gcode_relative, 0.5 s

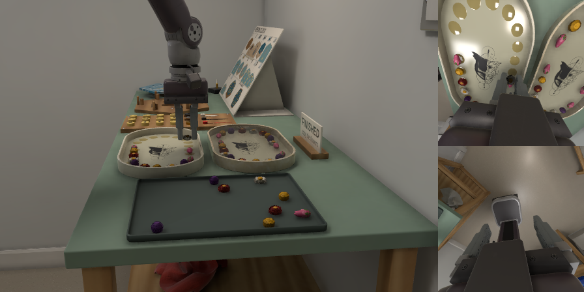R 333 -106 234, 0 0 -100, 0 -100 0, 94. L 207 636 47, 0 0 -100, 85 53 1, 20. Base. Camera 708 -193 304, -43 86 -28, 89 45 -1

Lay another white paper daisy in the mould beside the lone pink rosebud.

T2 G91 G1 X-1.8 Y1.4 Z-5.8 A-0.3 B-0.1 C0.7 S18.6
